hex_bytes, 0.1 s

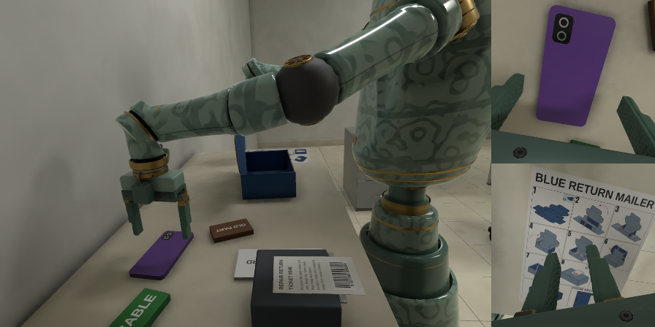R 29 211 1151, 0 100 0, -30 0 96, 28. L -190 290 512, 0 100 0, 97 0 -25, 98. Base. Camera 349, -2 30 95, 100 7 0

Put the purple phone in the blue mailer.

800800800800800800BE77FF7DF8D47FD7FE7E81BB800800800
